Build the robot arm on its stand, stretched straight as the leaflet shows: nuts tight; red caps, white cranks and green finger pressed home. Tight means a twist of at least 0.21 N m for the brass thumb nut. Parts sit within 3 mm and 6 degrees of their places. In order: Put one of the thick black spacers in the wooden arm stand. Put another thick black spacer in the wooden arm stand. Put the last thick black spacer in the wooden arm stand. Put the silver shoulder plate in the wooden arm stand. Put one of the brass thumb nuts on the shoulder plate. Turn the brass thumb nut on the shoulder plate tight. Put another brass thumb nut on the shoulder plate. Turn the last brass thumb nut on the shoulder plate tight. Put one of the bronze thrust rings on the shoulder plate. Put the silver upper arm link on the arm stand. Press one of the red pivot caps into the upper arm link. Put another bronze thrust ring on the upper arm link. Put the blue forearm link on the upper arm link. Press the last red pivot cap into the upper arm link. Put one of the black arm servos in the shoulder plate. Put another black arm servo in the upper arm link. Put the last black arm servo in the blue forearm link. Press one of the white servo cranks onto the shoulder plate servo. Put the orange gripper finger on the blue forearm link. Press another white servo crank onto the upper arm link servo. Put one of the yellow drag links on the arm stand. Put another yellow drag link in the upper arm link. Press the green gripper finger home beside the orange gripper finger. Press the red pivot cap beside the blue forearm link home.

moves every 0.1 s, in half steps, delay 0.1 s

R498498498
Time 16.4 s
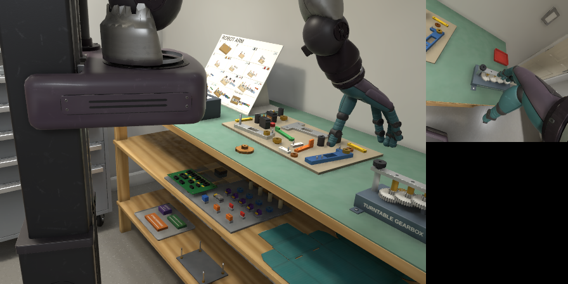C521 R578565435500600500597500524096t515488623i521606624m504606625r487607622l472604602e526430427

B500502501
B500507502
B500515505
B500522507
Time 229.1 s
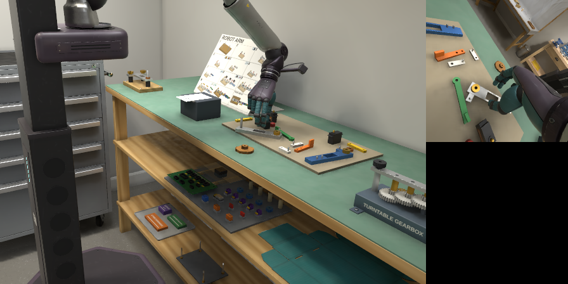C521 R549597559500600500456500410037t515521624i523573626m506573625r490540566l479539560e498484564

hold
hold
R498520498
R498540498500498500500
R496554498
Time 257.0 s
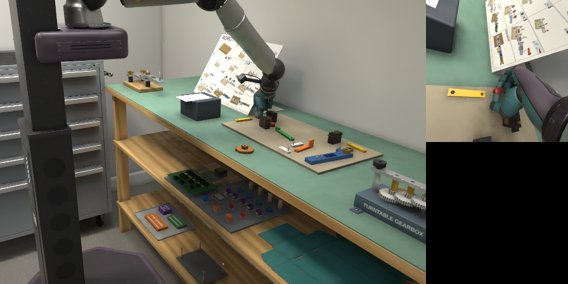C521 R550610607500600500493500600004t518532605i518560607m506543570r490540562l479539557e501500543

Rm500500497r500500497l500500498
Rm500500497r500500497l500501498
hold
Rm500500497r500501498l500501498
R498490500
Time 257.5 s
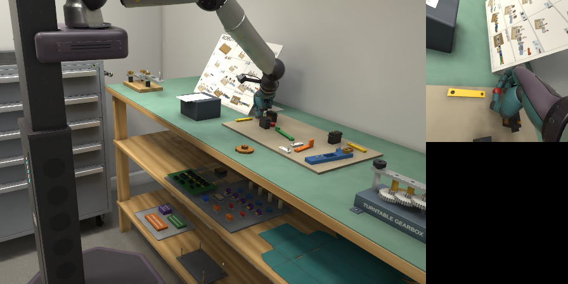C521 R550610607500600500493500600004t518533606i518561608m506543566r490540558l479540553e501500543

R498474500
R498446498m500501498r499501499l500501499
R498416498
R498388498
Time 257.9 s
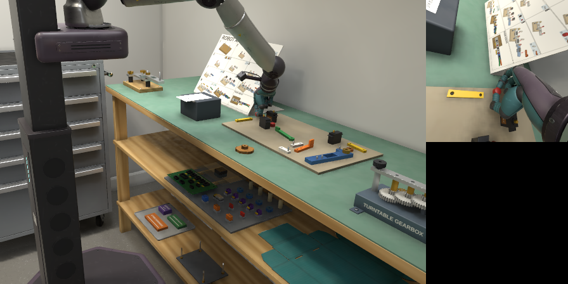C521 R550607607500600500493500600004t518533606i518561608m506544564r490541557l478541552e500497543

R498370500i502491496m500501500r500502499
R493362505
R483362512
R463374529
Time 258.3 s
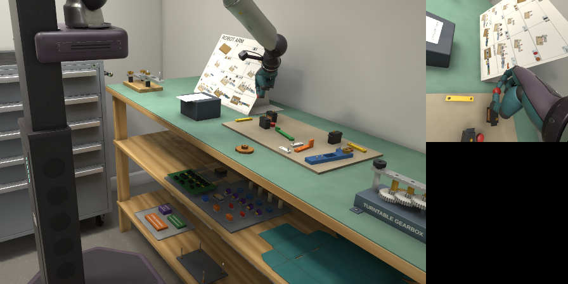C521 R550587607500600500493500600005t518533606i519560608m506545563r490543556l478542551e498481540

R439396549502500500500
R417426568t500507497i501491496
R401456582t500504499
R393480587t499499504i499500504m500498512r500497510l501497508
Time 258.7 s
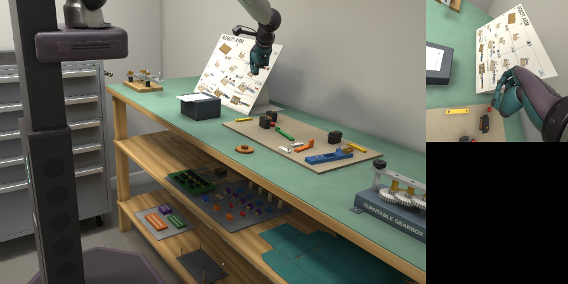C521 R542570614500600501493499600000t518539603i520552604m506545563r490543556l478542551e493466541

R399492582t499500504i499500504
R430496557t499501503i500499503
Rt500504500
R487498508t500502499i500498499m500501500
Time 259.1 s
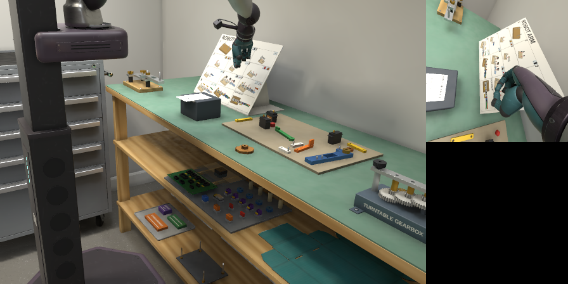C521 R527567627500600501493500600000t517539607i519552608m506543574r490540565l479539559e490459547

Rt501506496i501494496m500500498r500500498l500501499
Rt500502498i500496498m500500497r500500497l501500497
R500498498500502500500i500497499r500500498l501500498
R511498489500510500500t500498500i500502500
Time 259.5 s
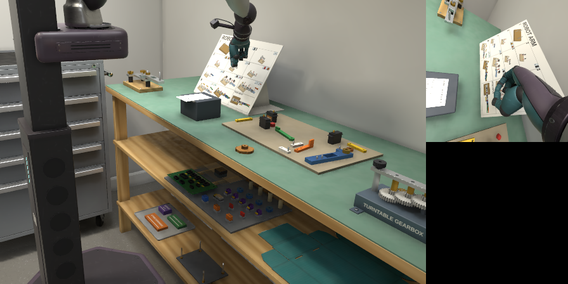C521 R525567628500600501493499600000t517540606i519551608m507543573r490540564l479539558e490458547

R522498479500522500500t500492502i499511500m500500501r500500502l500500501
R534498468500534500500t500488500i498516500m500500502l500500502
R544498461500542500500t500488500i498514500r500500502
R549500456500546500500m500500502
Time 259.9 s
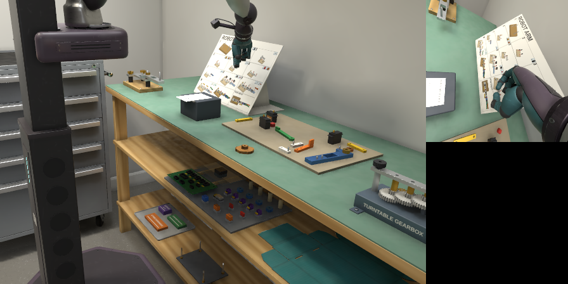C521 R528567626500600501503499600004t517533607i518561608m507543573r490540565l479539558e489457546

R551500456500548500500r500500501l500500501
R549498456500548500500
R549498456500548500500
R549498456500548498500
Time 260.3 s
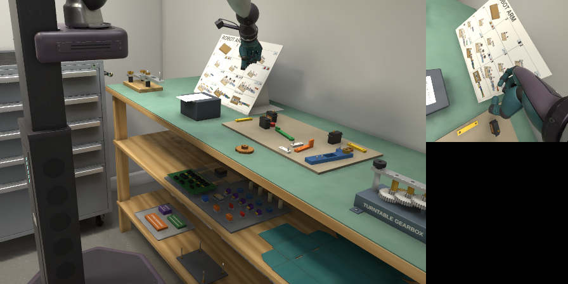C521 R537567619500600501529500596015t517526607i517568608m507543574r490540566l479539559e488455545

R551498456500548498500
R551498456500548498500
R551498456500548500500
R549498456500550500500
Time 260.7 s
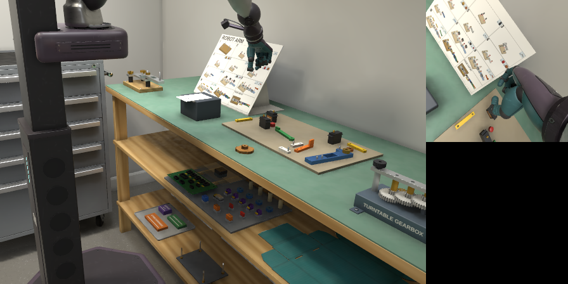C521 R545567612500600501553499585015t517526607i517568608m507543574r490540566l479539560e486453546

R549500456498550500500
R549506456498548500500
R549518458500548498500
R547544458500546498500
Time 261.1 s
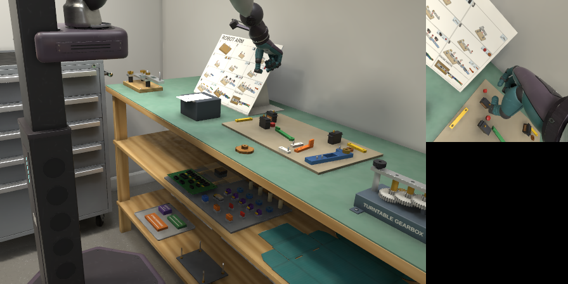C521 R553567605500600500575500567015t517526607i517568608m507543574r490540566l479539560e485451552

R542574463500540498500
R529604472498528500500
R516622484
R503616494
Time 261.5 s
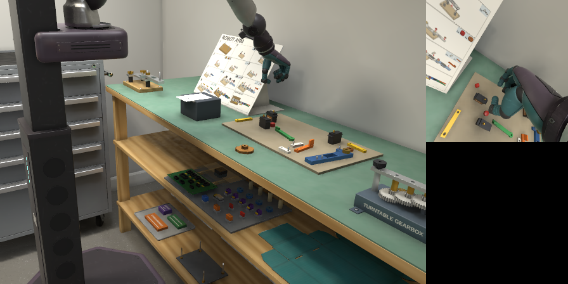C521 R561577599500600500588500548015t517526607i517568608m507543574r490540566l479539560e489457557

R500598498500504498500
R498562498
hold
hold
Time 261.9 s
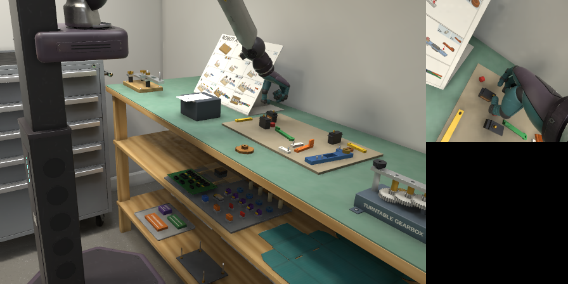C521 R562594598500600500589500545015t517526607i517568608m507543574r490540566l479539560e495470556

hold
hold
R500514498
R500528498
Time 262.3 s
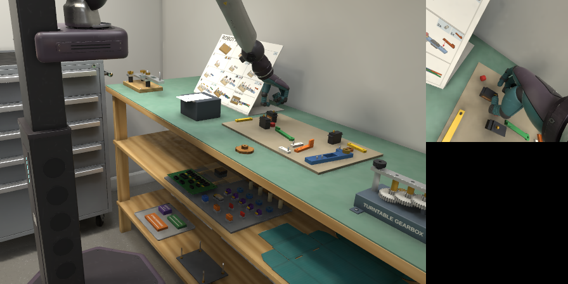C521 R562596598500600500590500545015t517526607i517568608m507543574r490540566l479539560e496471556

R500540498
R500540498
R498528498
hold
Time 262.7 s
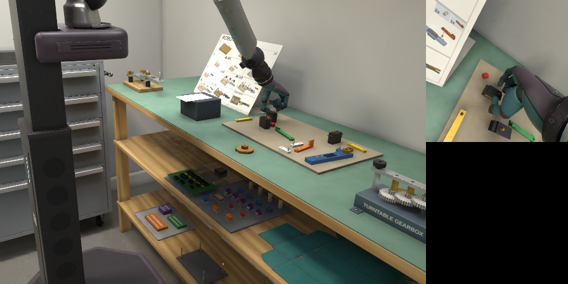C521 R562602598500600500590500544015t517526607i517568608m507543574r490540566l479539560e497476555

R498504500
hold
hold
hold
Rt500505500i501495500
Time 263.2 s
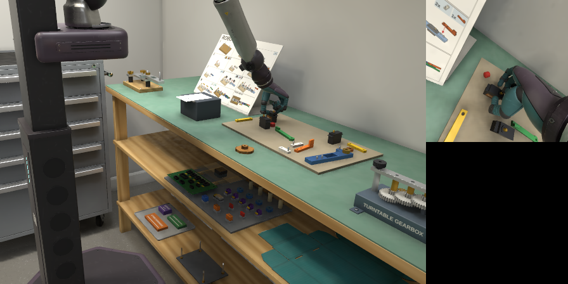C521 R562603598500600500590500545015t517526607i517568608m507543574r490540566l479539560e498478555

hold
Ri500495500
Rt500502500i500495500
Ri500497500
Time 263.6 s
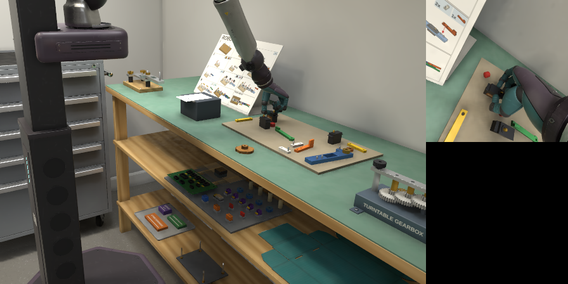C521 R562603598500600500590500545008t517530607i518563608m507543574r490540566l479539560e498478555

Rt500499499i500498499m500500499r500500499
Rt500503497i501496497m500500497r500500497l500500498
Rt501506496i502494496l501500497
Rt501506497i501494497m500500497r500500497
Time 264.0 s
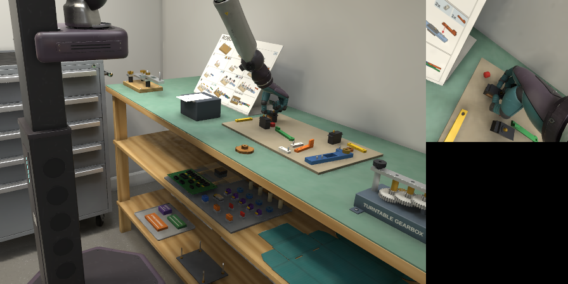C521 R562603598500600500590500545007t517530606i518562607m507543573r490540564l479539559e498478555

Rt501507498i501492497m500500497r500500497l501501497
Rm500500497r500500497
Rm500500497r500500497l500500498
Rm500500497r500500497l500500498
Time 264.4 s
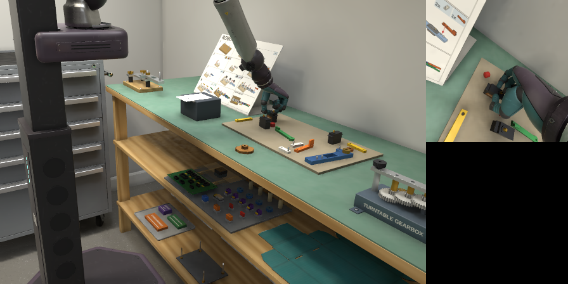C521 R562603598500600500590500545007t518531606i518562608m507543569r490540561l479540555e498478555

hold
R498496498i502492496m500500497r500501498l500501498
R498480498
R498458498
R498440500m500501498r500501499l500501499
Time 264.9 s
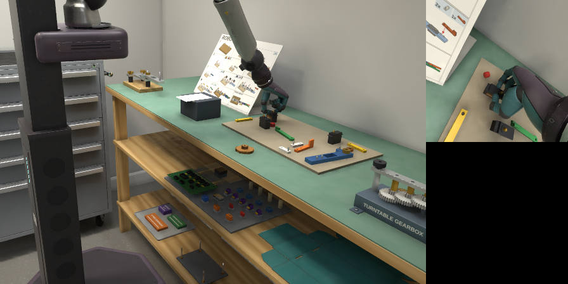C521 R562603598500600500590500545006t518531607i519561608m507543565r490541558l479540553e498478555

R500432500
R505434493
R516442482m500501499r499501499l500501499
R536460462
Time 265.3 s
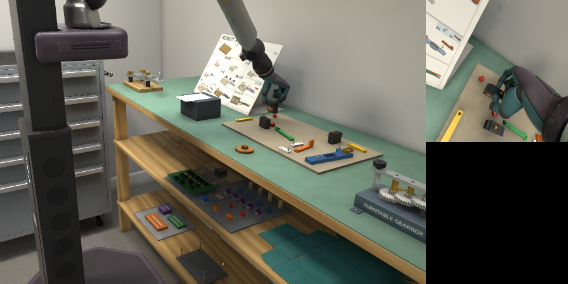C521 R562593598501600500589500545007t518531607i519561608m507544563r490541557l478541552e495469556

R558478443
R572490429
R574498427
R559510441
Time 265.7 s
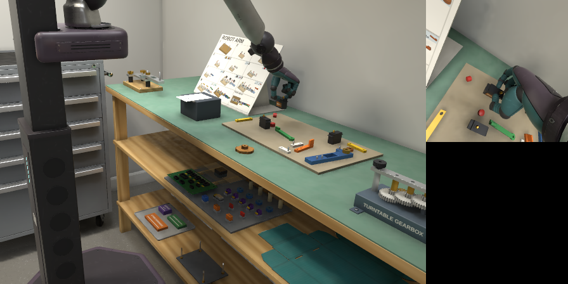C521 R570588591500600500590500545007t518531607i519561608m507545562r490542556l478542551e495469553

R541522459
R521534477
R509542489
R502546496
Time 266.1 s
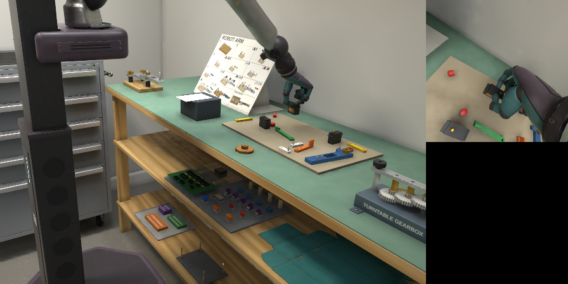C521 R578591583500600500589500545007t518531607i519561608m507545562r490542556l478542551e497475549

R498548498
R496548500
R498544500
R498532500
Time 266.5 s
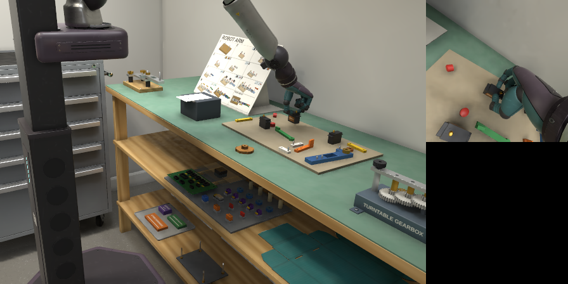C521 R579599582500600500590500545007t518531607i519561608m507545562r490542556l478542551e499482547

hold
hold
R496500500
hold
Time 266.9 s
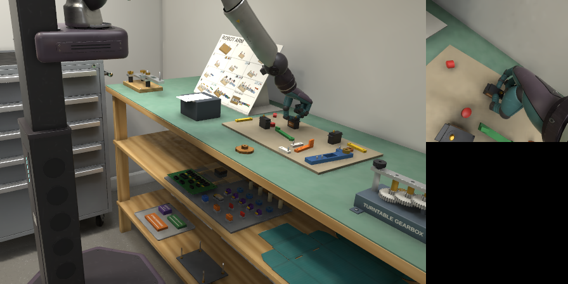C521 R579603582500600500590500545007t518531607i519562608m507545562r490542556l478542551e500486547

hold
Rt500503498i500496498
Rt501500500i500499500
Rt500498500i500502500
Rt500495501i500504500
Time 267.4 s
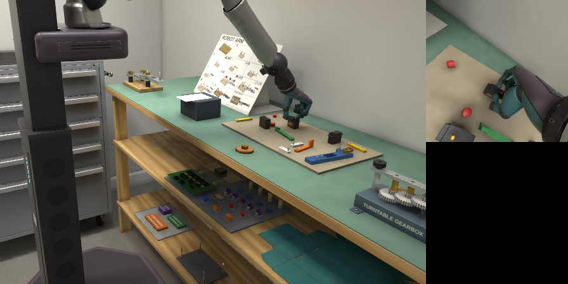C521 R579603582500600500590500545008t519531607i518562608m507545562r490542556l478542551e500486547

Rt500494502i500505500
Rt500497500
Rt499499499i499502500m500499505r500500503l501498502
Rm500498507r500499504l500499503
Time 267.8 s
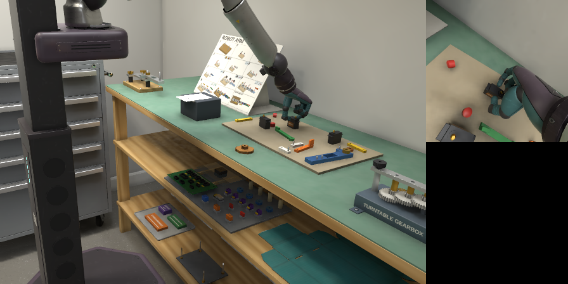C521 R579603582500600500590500545016t518526607i518567608m507545563r490542556l478542551e500486547

Rm500499508r500498507l501498506
Rm500500506l500499503
R498496500m500500505r500499504l501498503
R498492500t500501500l501499503
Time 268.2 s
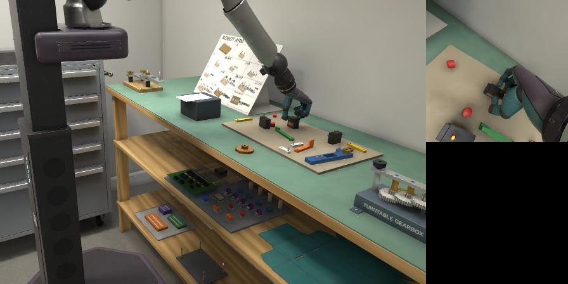C521 R579603582500600500590500545015t518526606i517568608m507544572r490540563l478540556e500486547

R498484498r500500502
R498476498
R496466500498492496500
R496460504493482489500l500500501
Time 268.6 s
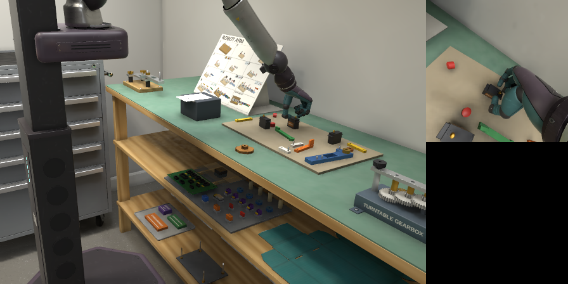C521 R579601582500600500589500545014t518526606i517568608m507543574r490540566l479539559e499484547

R491458513488472483500
R487462524484466480500
R482470536483462478500
R478480549481462478500
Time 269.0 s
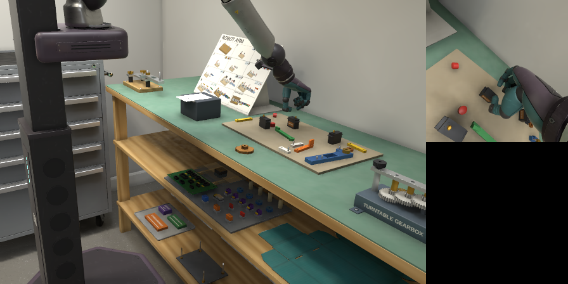C521 R578595584510599494582496558014t518527606i517568608m507543574r490540566l479539560e498480544

R475488557483462476500
R472498566483462478500
R470506570483462478500
R470512570483462478500e506520513
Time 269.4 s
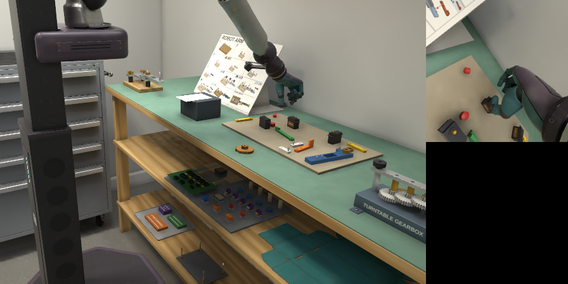C521 R575593593524596487566493574014t518527606i517568608m507543574r490540566l479539560e498478544

R470518568483462476500e507528511
R473522562483462476500e507530511
R474526555483462476500e509538509
R478530549483462478500e509542505
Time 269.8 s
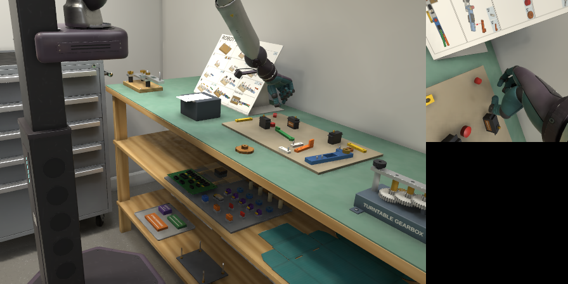C521 R571596604540591485548494588014t518527606i517568608m507543574r490540566l479539560e499482546

R481530541483462478500
R485528528483462478500
R488522518486468482500
R493512507490480487500
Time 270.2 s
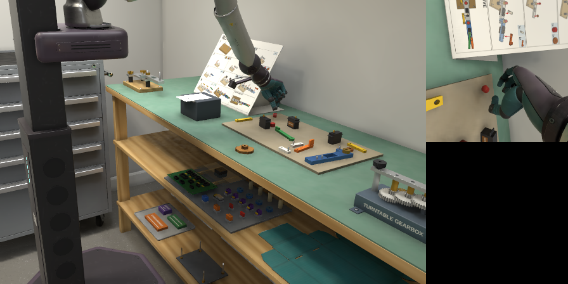C521 R569601611553583486528498596014t518527606i517568608m507543574r490540566l479539560e500488547

hold
hold
hold
hold
R498512498500498500500
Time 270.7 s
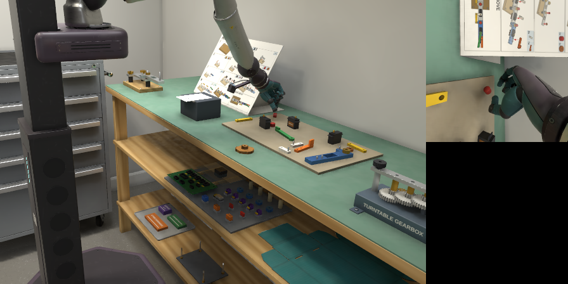C521 R569602611558581487522500598014t518527606i517568608m507543574r490540566l479539560e500490546

R498524498
R498532498
R498532500
R498524500
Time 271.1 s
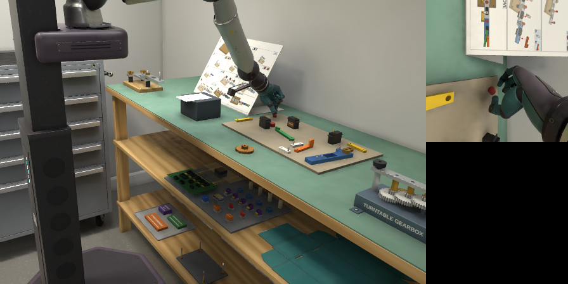C521 R569606611558581488521500598014t518527606i517568608m507543574r490540566l479539560e500494545

R496520500
hold
hold
hold
